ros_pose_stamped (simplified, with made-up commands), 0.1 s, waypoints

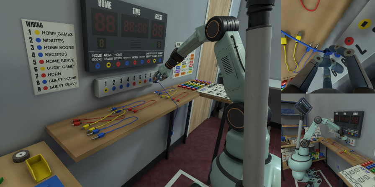R 566 -203 986, 59 4 -80, 80 6 60, 21, tips 0 29 102, 14 3 146, -12 2 145. Base. Camera -92 719 1262, 62 -72 -32, -74 -67 5
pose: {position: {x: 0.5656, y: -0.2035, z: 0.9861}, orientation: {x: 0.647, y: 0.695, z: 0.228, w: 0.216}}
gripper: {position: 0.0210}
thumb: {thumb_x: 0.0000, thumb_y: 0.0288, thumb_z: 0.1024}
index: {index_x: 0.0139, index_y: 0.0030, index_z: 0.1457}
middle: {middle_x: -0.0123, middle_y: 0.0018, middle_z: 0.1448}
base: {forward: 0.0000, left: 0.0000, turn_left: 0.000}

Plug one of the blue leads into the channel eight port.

pose: {position: {x: 0.5681, y: -0.2082, z: 0.9879}, orientation: {x: 0.644, y: 0.694, z: 0.235, w: 0.221}}
gripper: {position: 0.0061}
thumb: {thumb_x: 0.0000, thumb_y: 0.0282, thumb_z: 0.1020}
index: {index_x: 0.0039, index_y: 0.0020, index_z: 0.1417}
middle: {middle_x: -0.0023, middle_y: 0.0009, middle_z: 0.1407}
base: {forward: -0.0003, left: -0.0001, turn_left: 0.000}
